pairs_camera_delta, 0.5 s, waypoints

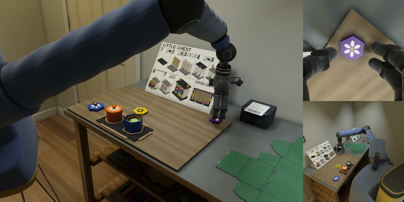R 285 48 1049, -2 90 43, -14 43 -89, 56, tips 0 -40 177, 15 38 178, -15 38 178. Base. Camera 545, 2 -91 -42

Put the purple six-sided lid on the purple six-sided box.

position x=-1 y=+3 z=+2 rotation rx=-0.4 ry=+28.4 rz=+13.6 grip=+1 thumb thumb_x=+0 thumb_y=+0 thumb_z=+0 index index_x=+0 index_y=+0 index_z=+0 middle middle_x=+0 middle_y=+0 middle_z=+0 | base forward=+0 left=+0 turn_left=+0.0
